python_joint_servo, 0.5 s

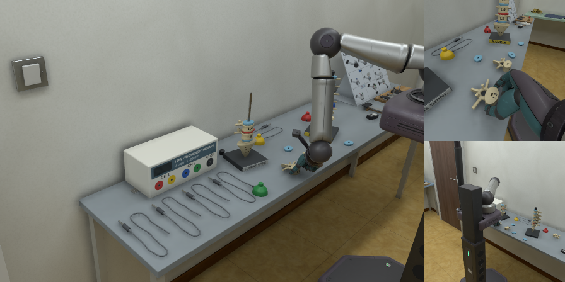R joints -31 83 22 102 82 -70 48, 399 175 19, 53 6 -85, 12 -99 0, 27, tips 15 16 124, 15 73 125, 6 44 66, -10 40 59, -21 40 53. Torso joints 794. Base. Camera -308 1357 817, 62 -63 -46, -70 -72 4
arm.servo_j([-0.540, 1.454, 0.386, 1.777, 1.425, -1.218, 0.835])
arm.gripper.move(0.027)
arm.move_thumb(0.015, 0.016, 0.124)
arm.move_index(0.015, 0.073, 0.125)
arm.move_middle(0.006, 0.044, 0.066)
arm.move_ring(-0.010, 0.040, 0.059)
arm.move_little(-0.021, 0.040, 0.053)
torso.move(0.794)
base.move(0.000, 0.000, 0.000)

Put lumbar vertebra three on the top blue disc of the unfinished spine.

arm.servo_j([-0.507, 1.340, 0.433, 1.839, 1.488, -1.248, 0.781])
arm.gripper.move(0.012)
arm.move_thumb(0.016, 0.029, 0.122)
arm.move_index(0.016, 0.060, 0.123)
arm.move_middle(0.006, 0.045, 0.063)
arm.move_ring(-0.011, 0.042, 0.056)
arm.move_little(-0.021, 0.041, 0.051)
